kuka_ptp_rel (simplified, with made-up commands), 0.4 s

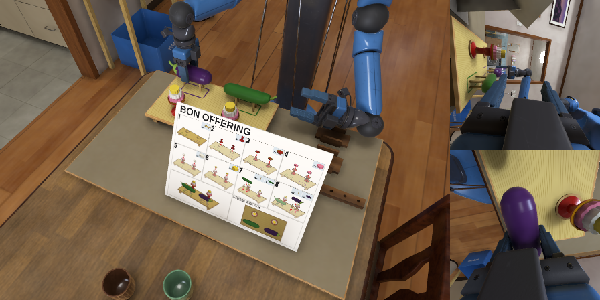R joints 15 -13 112 0 -98 -104, 346 -285 847, 1 0 -100, 100 0 1, 55. L joints 25 1 58 98 -106 -29, 402 131 919, 25 -93 26, -7 25 97, 74. Torso joints 755. Base. Camera 1095 247 1595, -53 -29 -80, -44 90 -3

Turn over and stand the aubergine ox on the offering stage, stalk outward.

R: PTP_REL {A1 0.02, A2 0.07, A3 -1.64, A4 0.00, A5 1.57, A6 -0.02}
R: GRIP(45.5)
